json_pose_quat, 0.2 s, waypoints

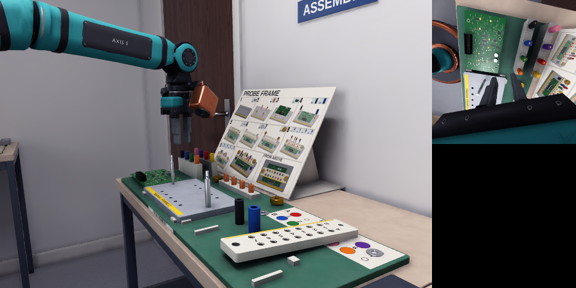R 587 127 132, 0 1 -100, 94 33 0, 28. Camera 178 -729 265, 51 84 -16, 85 -52 -3
{"arm": {"position": [0.587, 0.127, 0.132], "rotation": [0.004, -0.579, -0.815, -0.003], "gripper": 0.028}}

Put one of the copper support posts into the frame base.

{"arm": {"position": [0.623, 0.064, 0.104], "rotation": [0.001, -0.671, -0.742, 0.000]}}
